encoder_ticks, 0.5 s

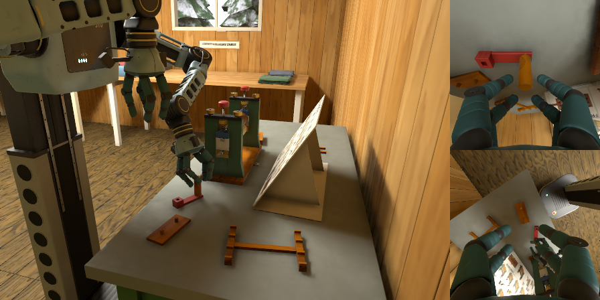R joints 89 56 -78 122 -84 100 95, 393 -187 314, 0 0 -100, -88 48 0, 41, tips 19 -29 131, 19 29 131, -19 29 131, -19 -29 132. L joints 67 28 -106 107 -149 59 160, 437 3 69, 44 -24 -87, 50 87 1, 36, tips 19 26 131, 19 -26 131, -19 -19 129, -19 19 129. Torso joints 765. Base. Camera 748 -780 481, -27 89 -36, 96 29 1
3061,2686,1165,3437,1088,3189,3126,41,19,-29,131,19,29,131,-19,29,131,-19,-29,132,2805,2366,842,3270,352,2716,3867,36,19,26,131,19,-26,131,-19,-19,129,-19,19,129,765,0,0,2048

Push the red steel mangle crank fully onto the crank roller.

2945,2524,1051,3374,916,3076,3223,41,19,-29,131,19,29,131,-19,29,131,-19,-29,131,2883,2339,862,3388,581,2879,3818,36,19,26,131,19,-26,131,-19,-25,131,-19,25,130,765,0,0,2048
